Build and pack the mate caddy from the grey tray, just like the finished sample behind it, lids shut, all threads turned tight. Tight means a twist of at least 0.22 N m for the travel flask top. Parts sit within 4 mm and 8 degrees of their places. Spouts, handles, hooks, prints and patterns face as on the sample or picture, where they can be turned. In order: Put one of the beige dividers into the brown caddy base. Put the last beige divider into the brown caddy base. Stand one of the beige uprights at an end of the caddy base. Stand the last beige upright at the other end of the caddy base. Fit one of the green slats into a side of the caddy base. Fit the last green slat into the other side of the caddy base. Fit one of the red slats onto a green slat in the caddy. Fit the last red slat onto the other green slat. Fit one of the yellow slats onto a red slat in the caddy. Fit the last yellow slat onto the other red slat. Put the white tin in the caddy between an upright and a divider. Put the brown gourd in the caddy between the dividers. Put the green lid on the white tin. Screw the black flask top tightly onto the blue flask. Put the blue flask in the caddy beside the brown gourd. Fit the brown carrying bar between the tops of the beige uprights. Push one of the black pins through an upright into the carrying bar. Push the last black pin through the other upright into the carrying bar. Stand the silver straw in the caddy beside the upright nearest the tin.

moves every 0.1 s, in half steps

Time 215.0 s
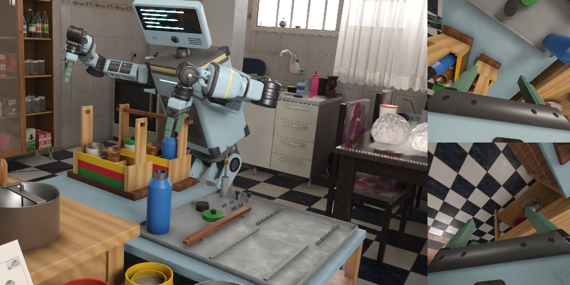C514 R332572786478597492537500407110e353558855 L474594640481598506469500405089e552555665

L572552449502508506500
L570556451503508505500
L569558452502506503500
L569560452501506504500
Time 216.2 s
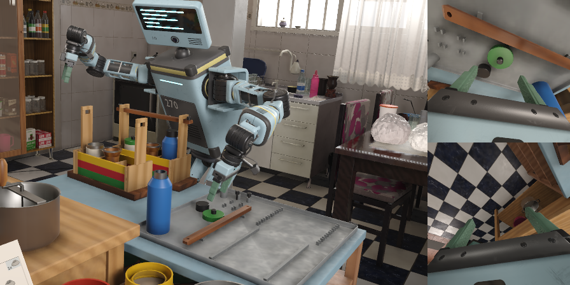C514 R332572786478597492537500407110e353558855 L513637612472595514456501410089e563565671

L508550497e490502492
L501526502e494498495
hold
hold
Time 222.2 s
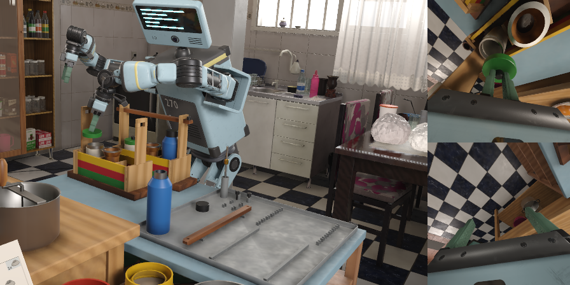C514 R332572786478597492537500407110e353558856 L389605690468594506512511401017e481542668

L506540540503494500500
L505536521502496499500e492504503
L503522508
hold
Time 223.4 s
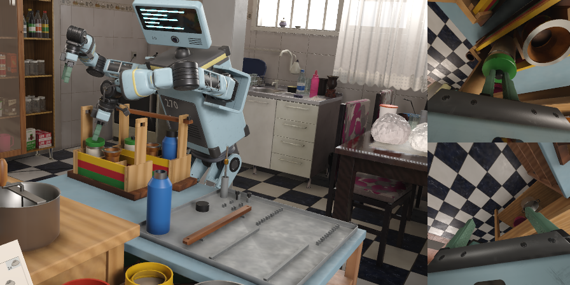C514 R332572786478597492537500407110e353558855 L390615696468595506516512402017e478545669

L499502508494500499500
L498504504489500498500
L500504503484500499500
L501504502483500497500
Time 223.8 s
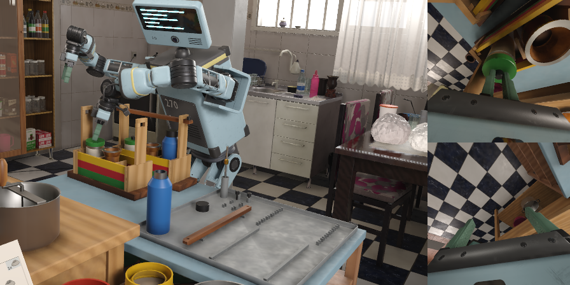C514 R332572786478597492537500407110e353558855 L390616698469595499516505401017e476543671

L502506499489500498500
L499508496
hold
L500508497
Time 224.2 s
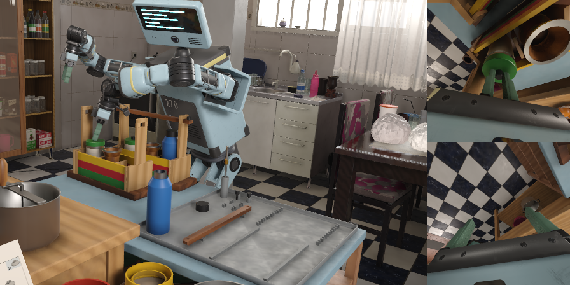C514 R332572786478597492537500407110e353558855 L390616697470595494516499401017e474542672

hold
hold
L499496498
L500488500498500501500
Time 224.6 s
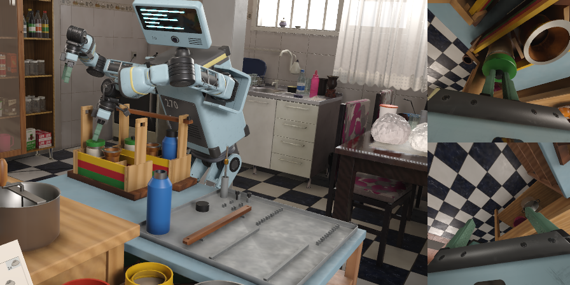C514 R332572786478597492537500407110e353558855 L390616697470595494516499401017e474542672

L499484508487500502500
L500488514475500503500e481464525
L501492512481500501500e483472521
L500498503493500500500e494488509
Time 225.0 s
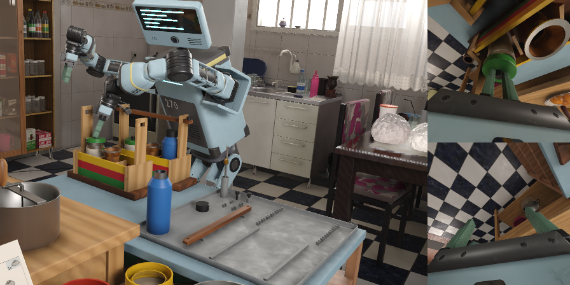C514 R332572786478597492537501407110e353558855 L390614699468593484516488402017e472537676

L499500498
hold
hold
hold
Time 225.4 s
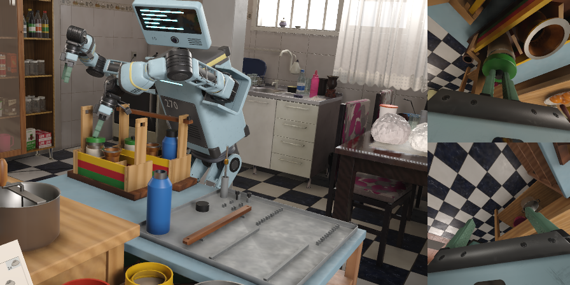C514 R332572786478597492537500407110e353558855 L390613699468593482516487402017e472536676

L501500502
L501502502
hold
hold
hold
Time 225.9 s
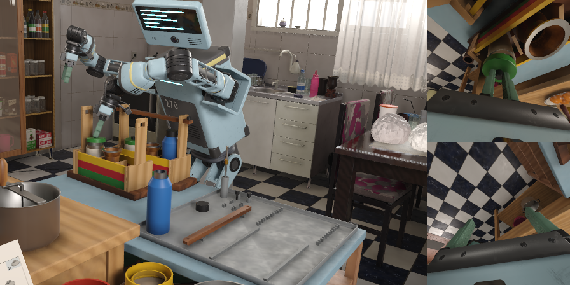C514 R332572786478597492537500407110e353558855 L390614699468593482516487402017e472536676

L500496500
L499496498
L499504498
L500514500
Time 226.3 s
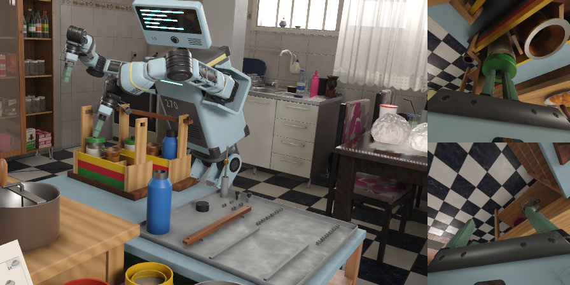C514 R332572786478597492537500407110e353558855 L390614699468593482516487402017e472536676

L500512497
L501506492
L502502489
L501502492
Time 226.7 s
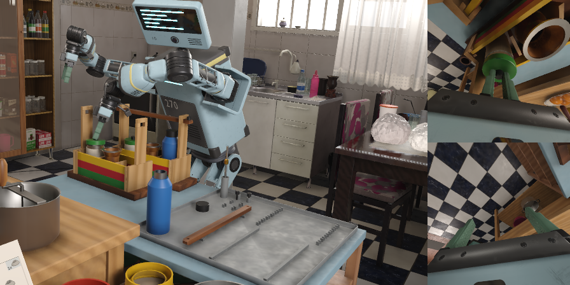C514 R332572786478597492537500407110e353558855 L390615698468593482516487402017e472537675

L501502494504500502500
L499504496510500503500
L500504497515500504500
L500504497517500503500
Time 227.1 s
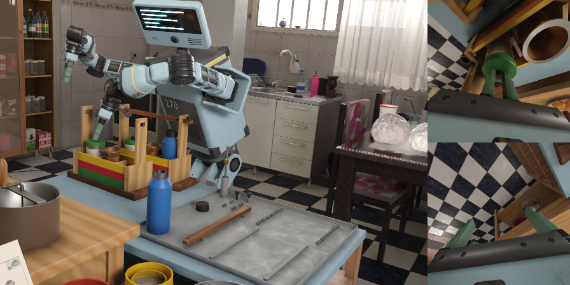C514 R332572786478597492537500407110e353558855 L390616697466594490516495401017e475540673

L500506500513500501500
L500504503
L500502503
hold
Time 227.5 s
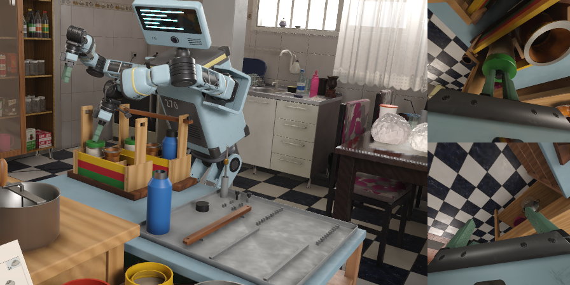C514 R332572786478597492537500407110e353558855 L390617697466594494516499401017e476542671

hold
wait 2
L500506500
L500510500
L500518500
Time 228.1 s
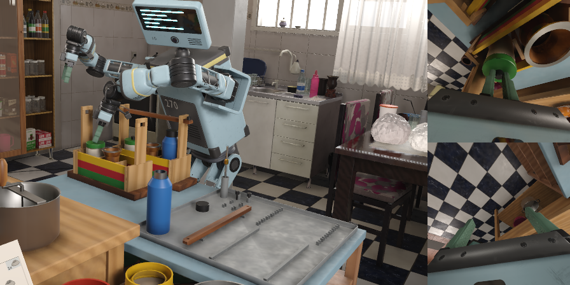C514 R332572786478597492537500407110e353558855 L390618697466594494516499401017e475542671

L501522502502500499500
L504530499
L506538501502500496500e490514502
L506548501503500493500
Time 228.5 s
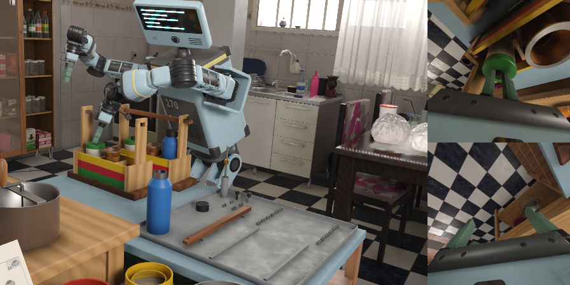C514 R333572786478597492537500407110e353558855 L390619697465593494516500401017e475543671

L507552500
L507554500501500492500
L507552500
L506542501503500493500
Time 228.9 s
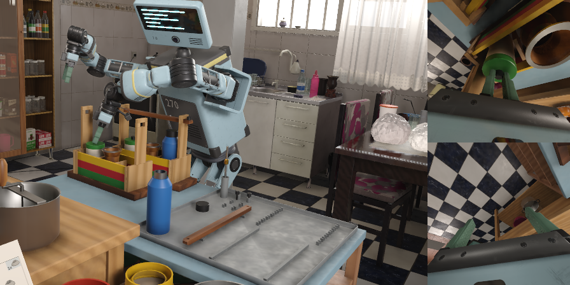C514 R333572786478597492537500407110e353558855 L390619697465593493516499401017e475543671

L504530499
L503518500501500494500
L502508499500500497500
L502500499
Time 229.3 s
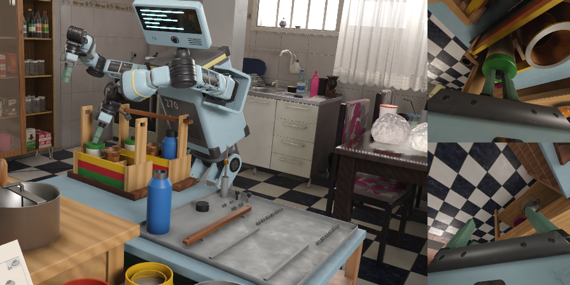C514 R332572786478597492537500407110e353558855 L390619697465593494516500401017e476543671

L500494500
L500490500
L500488500
hold
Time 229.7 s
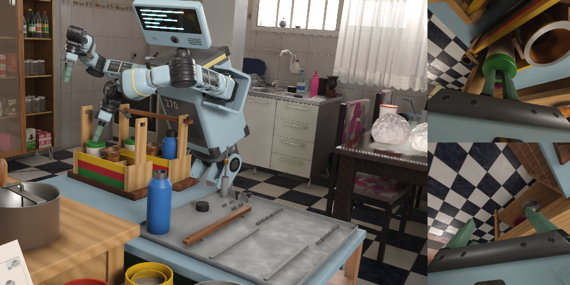C514 R332572786478597492537500407110e353558855 L390617697466594494516500401017e476542671

L500498500
hold
hold
L500504500500500503500
L498510501
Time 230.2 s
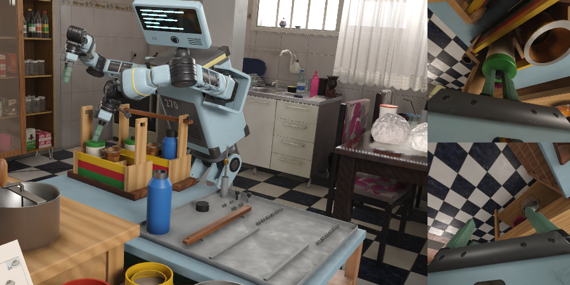C514 R332572786478597492537500407110e353558855 L390617697465594494516499401017e476542671

L500512500
L500510500e498500501
Le498498501
hold
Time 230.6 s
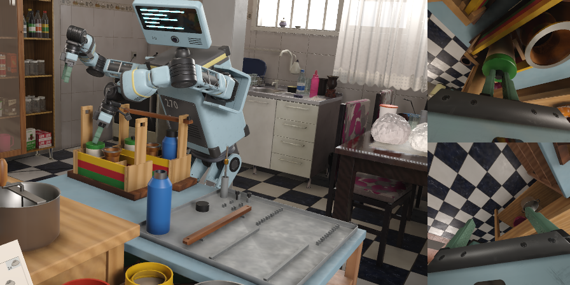C514 R332572786478597492537500407110e353558855 L390619697465593494516500401017e476542671

hold
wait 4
L500502500
hold
hold
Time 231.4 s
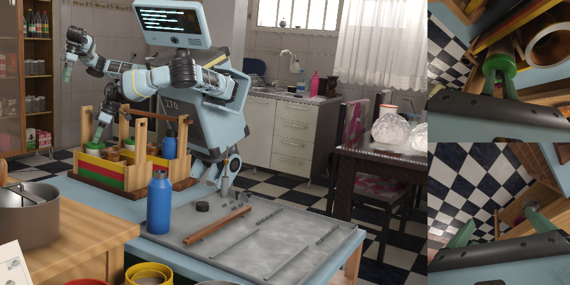C514 R332572786478597492537500407110e353559855 L390619697465593494516500401017e476543671

L500500500500500500515
hold
L500498500
hold
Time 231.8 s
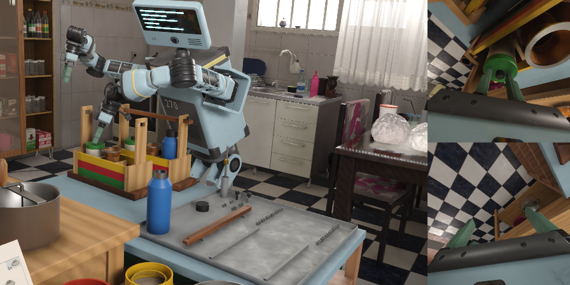C514 R332572786478597492537500407110e353559855 L390619697465593494516500401032e476543671

hold
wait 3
L506488501
L511472502
L518452502500498500500
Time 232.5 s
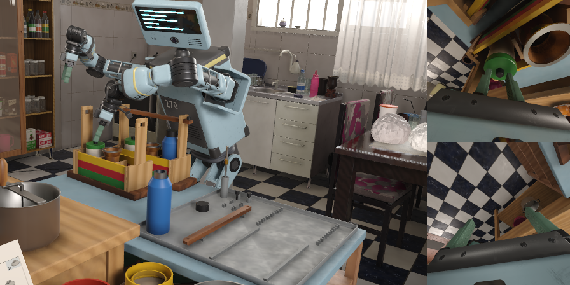C514 R332572786478597492537500407110e353559855 L391616697465593494516500401032e477541671

L527438500500494497500e529456499
L546434499501490494500
L566438500501486494500
L586456493503482493500
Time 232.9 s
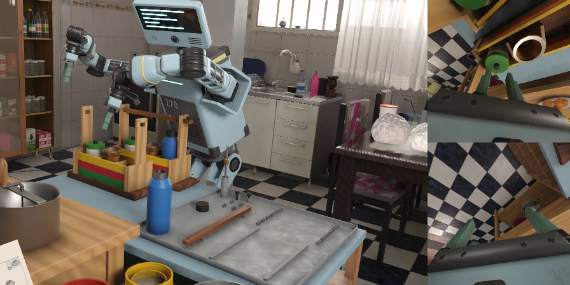C514 R332573786478597492537500407110e353558856 L401602698468594492523499403032e486532670

L596466487503482493500
L603480479503482493500e583484483
L604490474503482493500e591492483
L603500466504482492500e593504483
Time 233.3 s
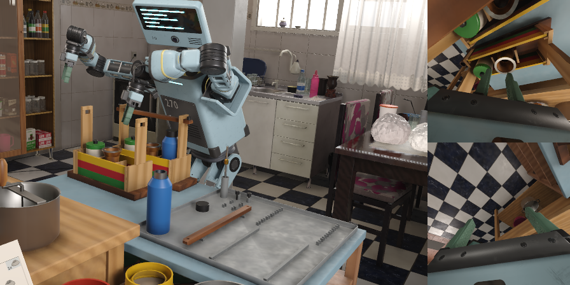C514 R332572786478597492537500407110e353558856 L423597694473596489536500407032e505528666

L600508461504482492500e595514485
L598512458503482493500e596536484
L598516455503482493500e600554486
L596520452504482492500
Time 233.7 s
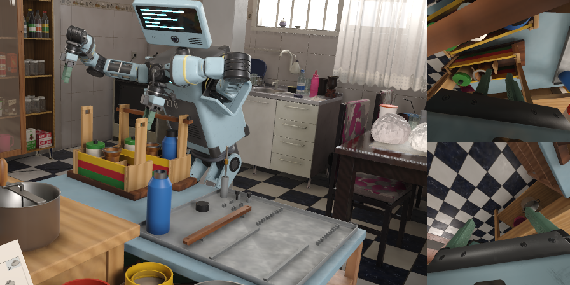C514 R332573786478597492537500407110e353558856 L445599685479597489549501413032e527535662

L592522450504482492500
L589524445503482493500e592564509
L587528443503482493500e592564516
L586530442504482492500
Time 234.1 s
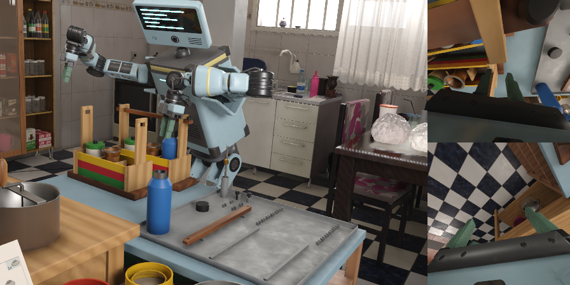C514 R332572786478597492537500407110e353558856 L464605673485598490560501420032e548549664

L582532440504482492500
L578536438504482495500
L574538435504482495500
L571540433505480494500
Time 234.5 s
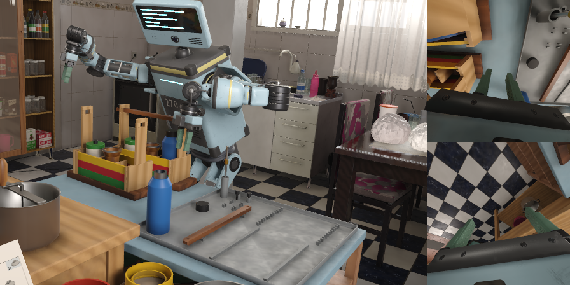C514 R332572786478597492537500407110e353558856 L480611662489599491569501428032e564560671

L567542431505480494500
L561548430504482495500
L555552429504482495500
L548558429505480494500
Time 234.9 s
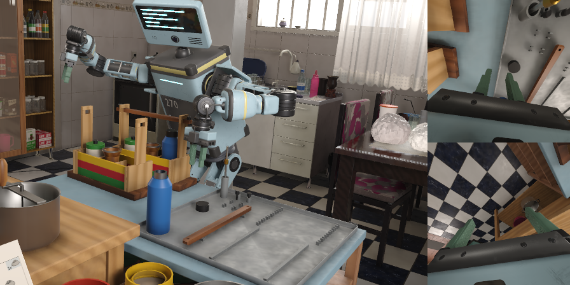C514 R332572786478597492537500407110e353558856 L495623645495600495580501440032e570564675

L539564431507480495500
L526572440505482497500
L517576454505484497500
L506566474503486498500
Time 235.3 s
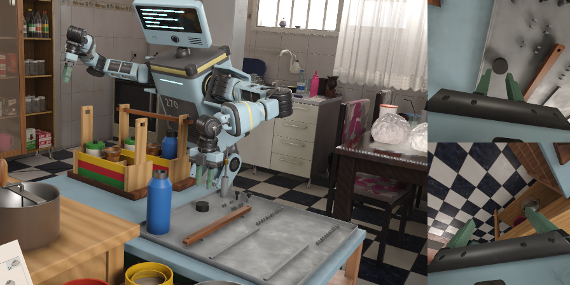C514 R332572786478597492537500407110e353558856 L501638631498600500587502452032e565563672

L500550490502490499500
L499526498
L500508500500498500500
hold
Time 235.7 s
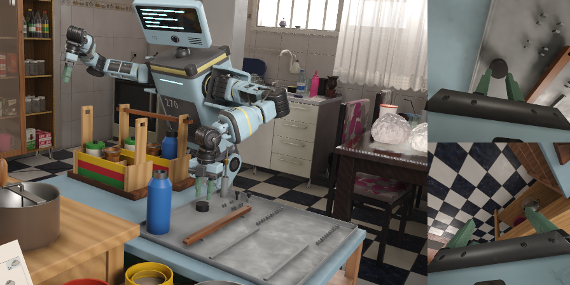C514 R332572786478597492537500407110e353558856 L502645630499600501590501456032e562563670

hold
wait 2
L498498501
hold
hold
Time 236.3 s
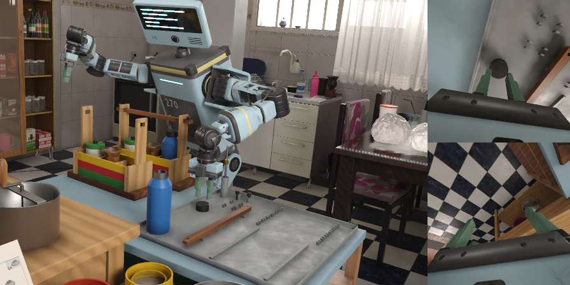C514 R332572786478597492537500407110e353558856 L501645630499600501590501456032e562563670

hold
L500502500500500500538
L500506500
L500508500
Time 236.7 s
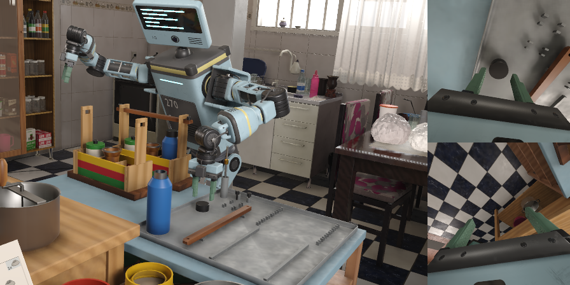C514 R332572786478597492537500407110e353558856 L501645630499600501590501456062e562563670

L499508498
L499514498
L498522501
L498528501
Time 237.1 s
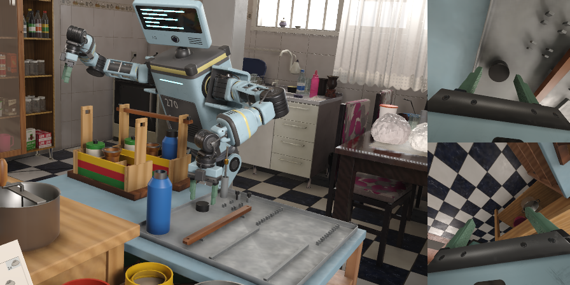C514 R332572786478597492537500407110e353558856 L501649630499600501590501456070e561564669

L500530500
L500526500
L500518500
L500510500
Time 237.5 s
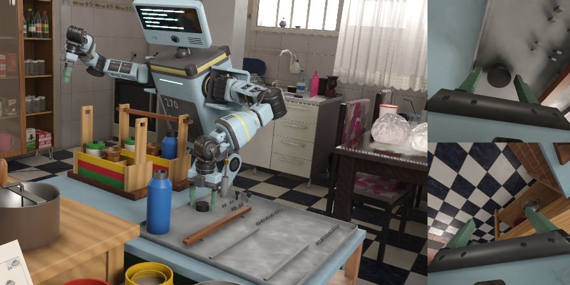C514 R332572786478597492537500407110e353558856 L501654630499600501590501456070e559564668

hold
hold
hold
L500498500500500500460
L500498500500500500460
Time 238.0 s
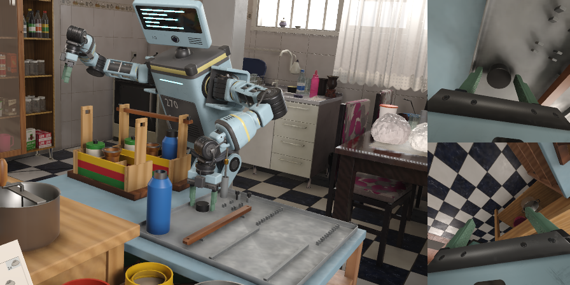C514 R332572786478597492537500407110e353558856 L501654630499600501590501456061e559564668

L500500500500500500460
L500500500500500500460
L500500500500500500490
L500500500500500500490
L500500500500500500490
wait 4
L500486500
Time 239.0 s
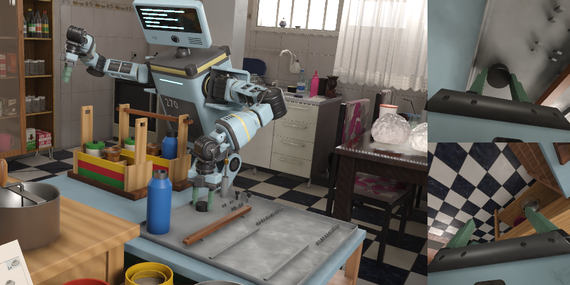C514 R332572786478597492537500407110e353558856 L501654630499600501590501456046e559564668

L500470500
L499450498
L499440498
L500444500
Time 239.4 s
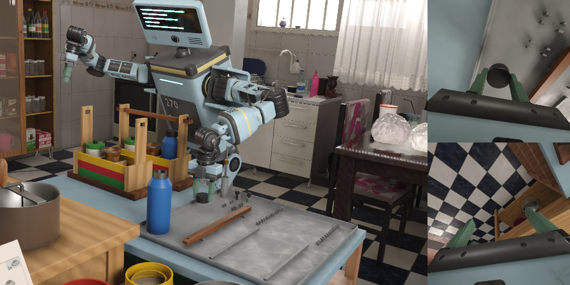C514 R332572786478597492537500407110e353558856 L501646630499600501590501456046e562564670

L500456500
L501476502
hold
hold
